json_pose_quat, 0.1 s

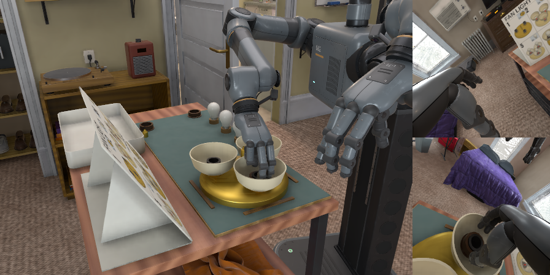R 415 285 95, 0 5 -100, -6 100 5, 52, tips 16 12 123, 27 81 125, 6 81 124, -13 41 66. L 351 572 277, 0 0 -100, -94 -35 0, 96, tips 17 13 122, 29 -106 123, 6 -107 125, -18 -107 121. Camera 630 1012 518, -11 -90 -41, -99 13 -3
{"right": {"position": [0.415, 0.285, 0.095], "rotation": [0.001, -0.030, 0.999, 0.027], "gripper": 0.052, "thumb": [0.016, 0.012, 0.123], "index": [0.027, 0.081, 0.125], "middle": [0.006, 0.081, 0.124], "ring": [-0.013, 0.041, 0.066]}, "left": {"position": [0.351, 0.572, 0.277], "rotation": [0.003, 0.823, -0.569, 0.000], "gripper": 0.096, "thumb": [0.017, 0.013, 0.122], "index": [0.029, -0.106, 0.123], "middle": [0.006, -0.107, 0.125], "ring": [-0.018, -0.107, 0.121]}}

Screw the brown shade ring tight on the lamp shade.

{"right": {"position": [0.414, 0.285, 0.093], "rotation": [-0.003, -0.173, 0.985, 0.027], "index": [0.026, 0.082, 0.125]}, "left": {"position": [0.352, 0.572, 0.277]}}
